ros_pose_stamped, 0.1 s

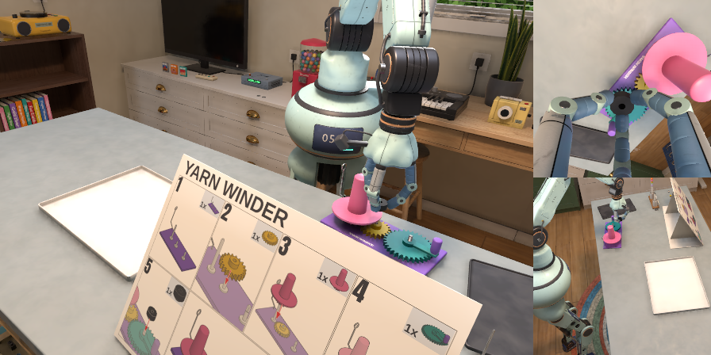R 536 54 124, 0 -1 -100, -86 50 0, 24, tips 0 -20 146, 17 10 146, -17 10 146. Base. Camera 1210 -110 515, -88 -8 -47, -11 99 4
pose: {position: {x: 0.5363, y: 0.0535, z: 0.1242}, orientation: {x: 0.498, y: -0.867, z: 0.003, w: 0.001}}
gripper: {position: 0.0236}
thumb: {thumb_x: 0.0000, thumb_y: -0.0198, thumb_z: 0.1460}
index: {index_x: 0.0170, index_y: 0.0097, index_z: 0.1460}
middle: {middle_x: -0.0173, middle_y: 0.0100, middle_z: 0.1460}
base: {forward: 0.0000, left: 0.0000, turn_left: 0.000}

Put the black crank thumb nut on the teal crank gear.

pose: {position: {x: 0.5294, y: 0.1021, z: 0.1150}, orientation: {x: 0.639, y: -0.769, z: 0.000, w: -0.003}}
gripper: {position: 0.0091}
thumb: {thumb_x: 0.0000, thumb_y: -0.0080, thumb_z: 0.1408}
index: {index_x: 0.0019, index_y: 0.0009, index_z: 0.1380}
middle: {middle_x: -0.0014, middle_y: 0.0015, middle_z: 0.1377}
base: {forward: -0.0002, left: 0.0001, turn_left: 0.000}
